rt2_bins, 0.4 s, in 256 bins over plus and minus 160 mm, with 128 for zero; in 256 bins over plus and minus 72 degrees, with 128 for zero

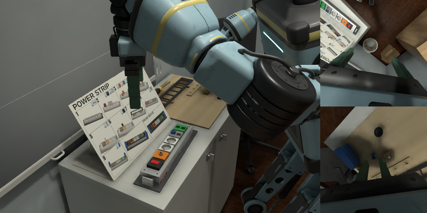R 189 -558 71, -1 0 -100, 80 59 -1, 30. L 509 263 459, 0 0 -100, 0 100 0, 110. Base. Camera 457 838 753, 1 -86 -51, -100 1 -2

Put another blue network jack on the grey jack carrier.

0 127 129 101 127 128 126 187 128 128 128 128 128 128 0 128 128 128
